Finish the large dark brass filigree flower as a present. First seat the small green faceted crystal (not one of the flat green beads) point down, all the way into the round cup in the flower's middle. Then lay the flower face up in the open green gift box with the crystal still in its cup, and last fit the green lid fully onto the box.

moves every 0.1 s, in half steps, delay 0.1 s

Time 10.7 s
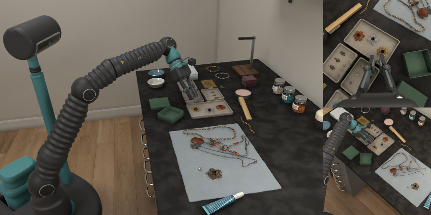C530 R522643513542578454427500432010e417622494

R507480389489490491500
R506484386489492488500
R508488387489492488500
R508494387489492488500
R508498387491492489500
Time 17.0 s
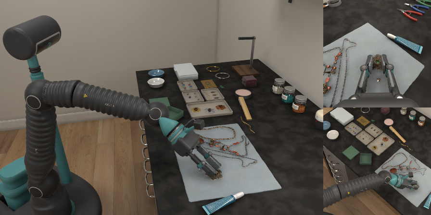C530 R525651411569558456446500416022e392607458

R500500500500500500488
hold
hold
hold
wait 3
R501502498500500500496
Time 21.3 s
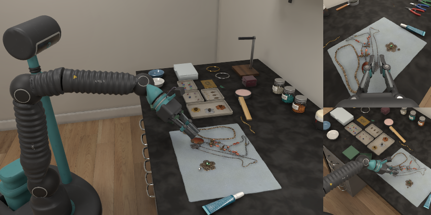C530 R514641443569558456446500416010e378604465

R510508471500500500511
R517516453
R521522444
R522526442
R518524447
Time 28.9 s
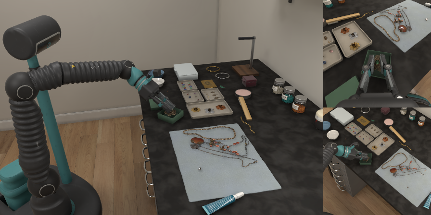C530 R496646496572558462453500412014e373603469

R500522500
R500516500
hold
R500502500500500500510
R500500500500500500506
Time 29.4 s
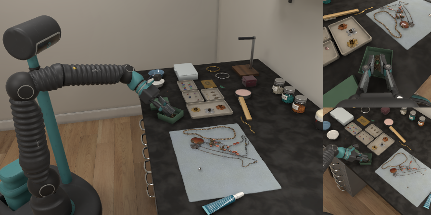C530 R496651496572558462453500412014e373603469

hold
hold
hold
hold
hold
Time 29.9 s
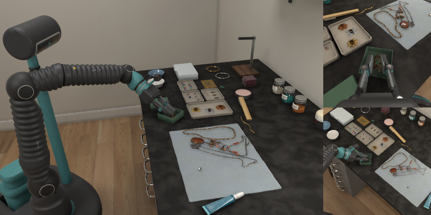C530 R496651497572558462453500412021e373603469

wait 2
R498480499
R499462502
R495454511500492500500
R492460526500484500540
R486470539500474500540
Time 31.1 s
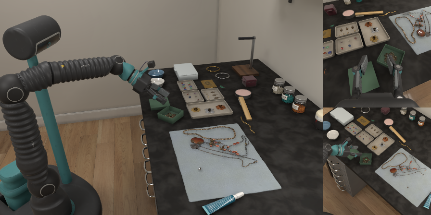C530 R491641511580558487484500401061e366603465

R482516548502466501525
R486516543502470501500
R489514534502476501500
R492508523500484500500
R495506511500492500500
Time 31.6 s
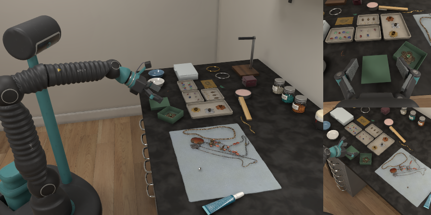C530 R488645522581559508510500400096e362603462

R498502503
hold
hold
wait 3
R500514500
R500526500499500502500
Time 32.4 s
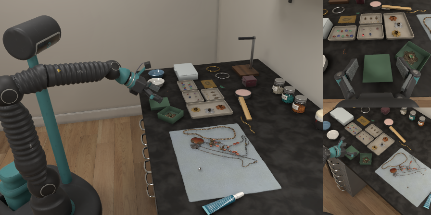C530 R487645523580559510512500401096e362603462

R500532500
R500526500
R498524499
R498520499
R500514500
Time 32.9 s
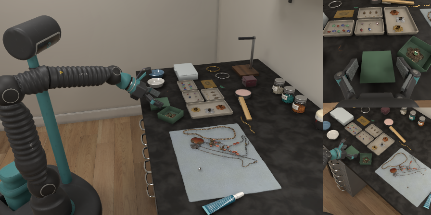C530 R487652523580559510512500401096e363603462

hold
hold
R498498499500500500483
hold
hold
hold
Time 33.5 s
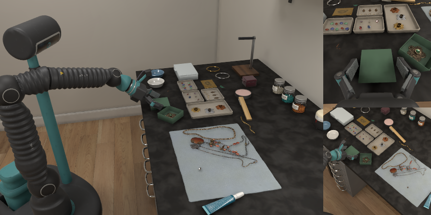C530 R487654523580559510512500401095e363603463

R500500500
hold
hold
R500500500500500500496
hold
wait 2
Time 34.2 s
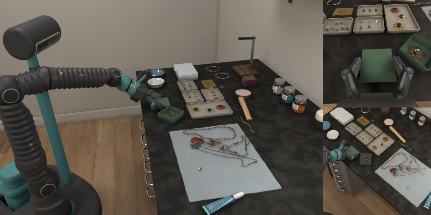C530 R487654523580559510512500401082e363603463

hold
hold
R500482500
R500462500
R502456494502508501500
R505466489500520500500
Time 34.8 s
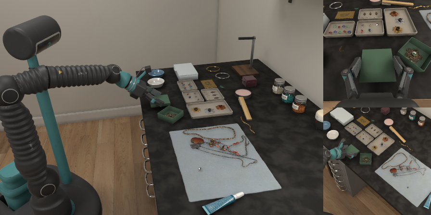C530 R487649523580559509512500401081e362603462

R507476483500530500500
R506482480500536500500
R508486477500538500500
R510490478498540499500
R508494477498540499500
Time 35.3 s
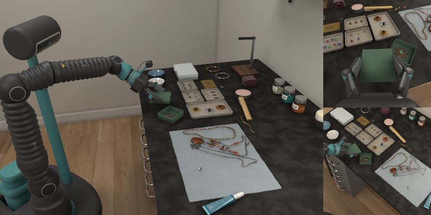C530 R489643518579560487484500401081e367603465

R507498478498540499500
R507498478500540500500
R508498477500540500500
R508500477500538500500
R506502480497534501500
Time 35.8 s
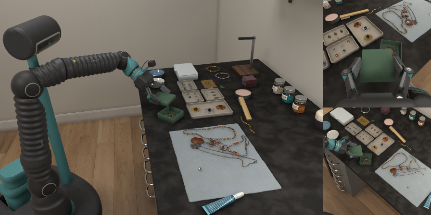C530 R491643512570559460450500413081e375604473

R504502486497526501500
R504500491500518500500
R503500495500510500500
hold
hold
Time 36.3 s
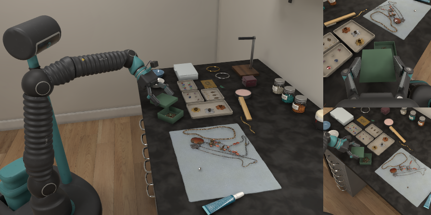C530 R492643509562559448436500423081e382605478

hold
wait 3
R508502481
R517504461
R522506445
R523506443
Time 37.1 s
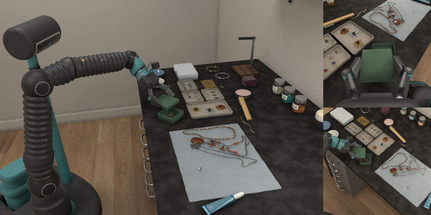C530 R494643506562559448436499423081e382605477

R519506453
R511510469
R506512484
R503514495
R500516500
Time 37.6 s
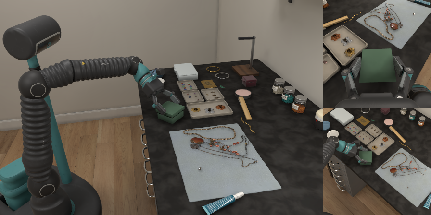C530 R498646495562559448436500423081e381605474

R499516502
R500516500
R500514500
R500510500
hold
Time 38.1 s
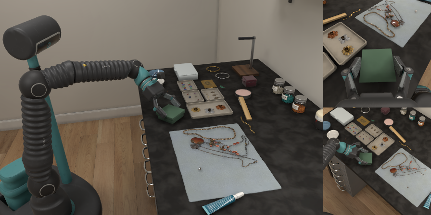C530 R498649495562559448436500423081e381605474

hold
R500502500
R500500500502500501514
hold
R500500500
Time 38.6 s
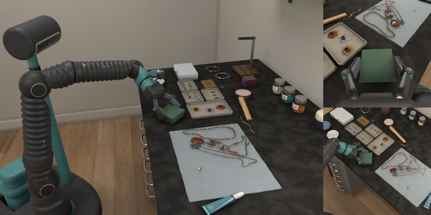C530 R498649495562559448436500423082e381605474

hold
hold
R498498499
R498496499
R500482500
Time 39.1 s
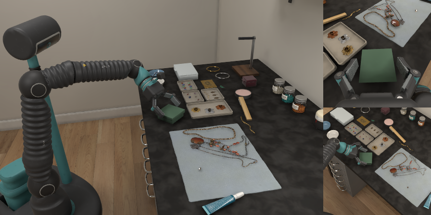C530 R498649495562560448436500423096e381605474

R499464502
R486446510
R473438523
R465440532
R463450531
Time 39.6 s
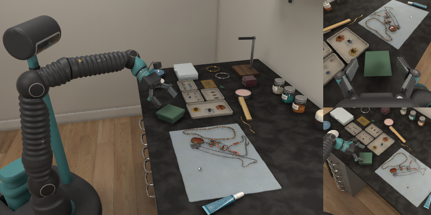C530 R494638499562560449436500423096e379604474

R469462525
R479474517
R489486509
hold
hold
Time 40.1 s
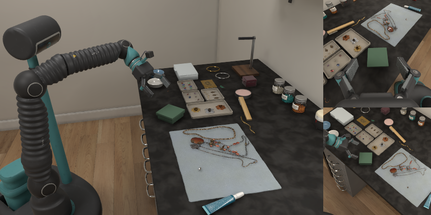C530 R488630504562560449436500423096e377604474

hold
hold
hold
hold
hold
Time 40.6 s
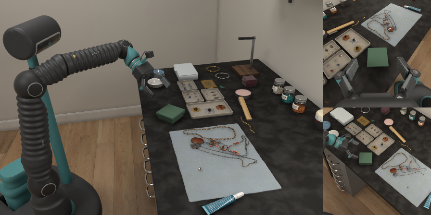C530 R488631504562560449436500423096e377604474

hold
hold
hold
hold
hold
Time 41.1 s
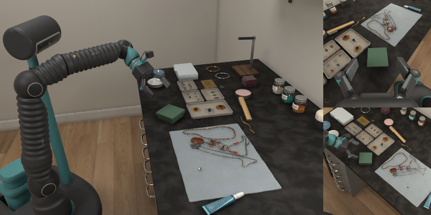C530 R488631503562560448436500423096e377604474

done
